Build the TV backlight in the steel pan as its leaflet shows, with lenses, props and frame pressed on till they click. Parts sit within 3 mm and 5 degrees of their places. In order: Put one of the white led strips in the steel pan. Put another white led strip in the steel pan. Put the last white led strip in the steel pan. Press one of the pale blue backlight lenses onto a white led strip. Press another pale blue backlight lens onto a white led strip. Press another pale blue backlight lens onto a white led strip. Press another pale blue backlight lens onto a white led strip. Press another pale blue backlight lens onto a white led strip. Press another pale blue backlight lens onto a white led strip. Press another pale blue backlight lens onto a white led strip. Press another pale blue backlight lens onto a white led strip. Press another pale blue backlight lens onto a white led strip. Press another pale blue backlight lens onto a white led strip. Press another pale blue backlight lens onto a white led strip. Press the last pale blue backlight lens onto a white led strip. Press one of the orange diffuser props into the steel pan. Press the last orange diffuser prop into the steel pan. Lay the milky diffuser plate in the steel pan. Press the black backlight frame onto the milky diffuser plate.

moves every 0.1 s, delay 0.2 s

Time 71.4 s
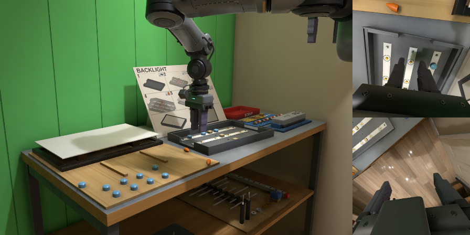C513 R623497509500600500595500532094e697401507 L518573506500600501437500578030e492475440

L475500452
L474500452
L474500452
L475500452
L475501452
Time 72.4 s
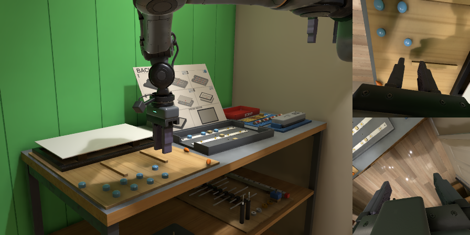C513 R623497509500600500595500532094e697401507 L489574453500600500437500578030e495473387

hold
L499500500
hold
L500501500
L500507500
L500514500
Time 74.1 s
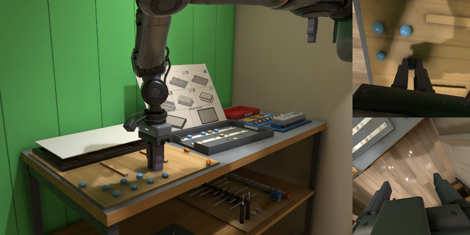C513 R623497509500600500595500532094e697401507 L486584449500600500437500578016e494473388

L500498500
L501489501
L503479506
L511477520
L520480534
L526487542
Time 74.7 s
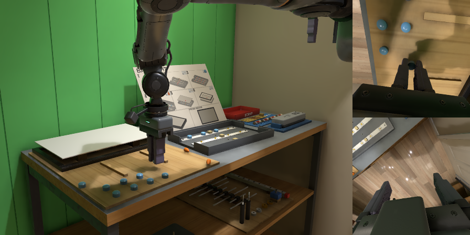C513 R623497509500600500595500532094e697401507 L489577453500600500437500578016e494473388

L527495544
L527499545
L527500545e492501550
L527500544e496500552
L527500545e499499552
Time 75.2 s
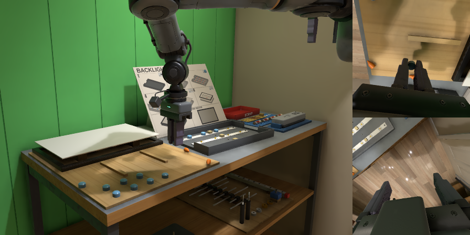C513 R623497509500600500595500532094e697401507 L504573477500600500437500578016e489474412

L527501545
L527500545
L527500545
L527500545
L527499545
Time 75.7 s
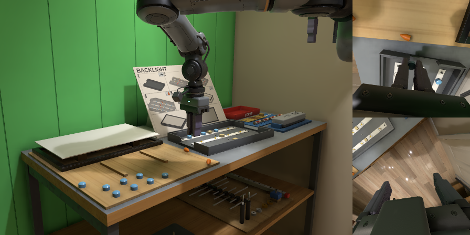C513 R623497509500600500595500532094e697401507 L519574502500600500437500578016e492475441

L527500544
L527500544e523502547
L527500544e525500543
L526500545e528500542
L526500544
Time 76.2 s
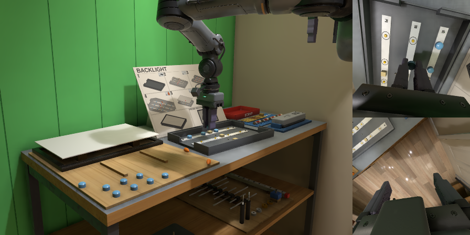C513 R623497509500600500595500532094e697401507 L534573526500600500437500578016e504476466

L527499545
L527500545
L527503544
L525505542
L519510531
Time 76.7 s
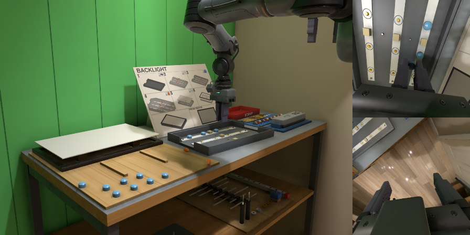C513 R623497509500600500595500532094e697401507 L549574551500600500437500578016e525478488

L511514519
L504510508
hold
hold
hold
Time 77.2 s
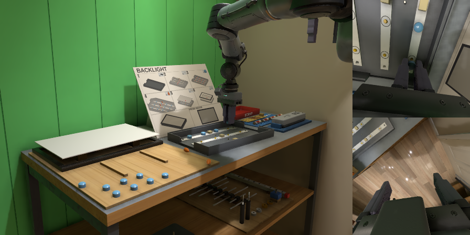C513 R623497509500600500595500532094e697401507 L556578561500600500438500578016e538482495

L499506499
L499512499
L500513499
L500511500
L500507500
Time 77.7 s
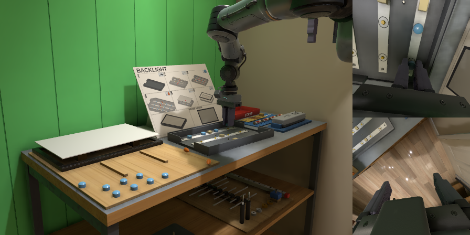C513 R623497509500600500595500532094e697401507 L555582560500600500437500578016e538484495

L500504500
hold
hold
L500506500
L500511500
hold
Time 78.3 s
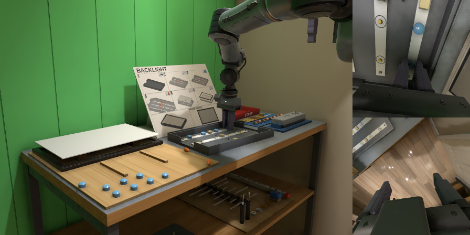C513 R623497509500600500595500532094e697401507 L555584561500600500437500578016e539486495

L499511499
hold
hold
L499506499
L499501499500500501510
L499500499500500500508
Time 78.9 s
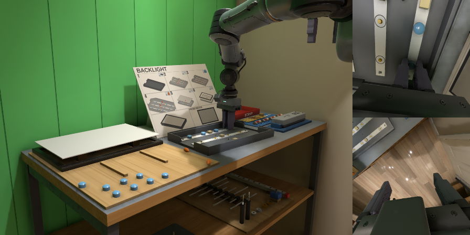C513 R623497509500600500595500532094e697401507 L555585561500600500438500578016e540486495

hold
hold
hold
hold
L501498500
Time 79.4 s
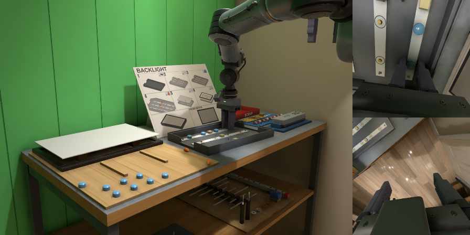C513 R623497509500600500595500532094e697401507 L555585560500600500437500578024e539486495

L500488498
L497477494
L489474479e466480484
L482479463500500500506e453481472
L477489453
